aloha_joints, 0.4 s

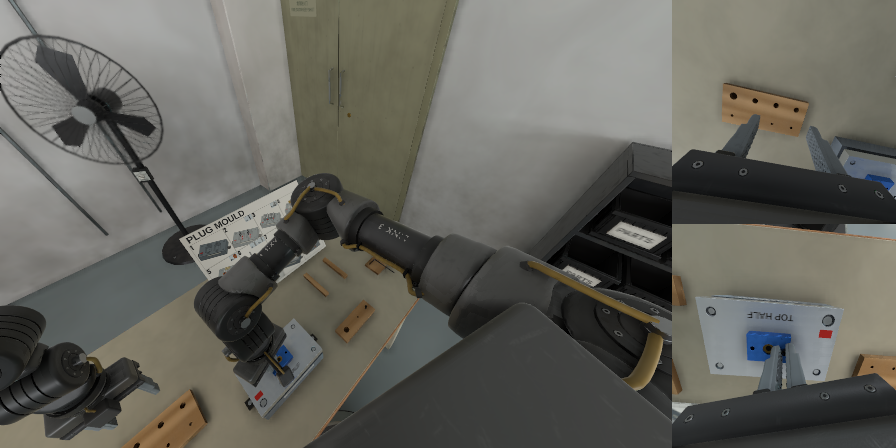R joints 82 -10 -110 106 -74 -12 168, 338 34 102, 0 0 -100, -61 79 0, 7. L joints 96 45 -122 130 -66 -14 11, 380 300 147, 0 0 -100, 34 -94 0, 65. Torso joints 832. Base. Camera 125 -37 732, 64 -33 -69, -45 -89 0
[1.677, 0.789, -2.122, 2.270, -1.151, -0.240, 0.184, 0.59, 1.437, -0.171, -1.927, 1.849, -1.286, -0.216, 2.928, 0.07, 0.832, 0.000, 0.000, 0.000]

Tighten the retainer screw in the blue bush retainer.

[1.676, 0.789, -2.122, 2.269, -1.150, -0.242, 0.184, 0.59, 1.433, -0.168, -1.919, 1.847, -1.293, -0.217, 2.978, 0.00, 0.832, 0.000, 0.000, 0.000]
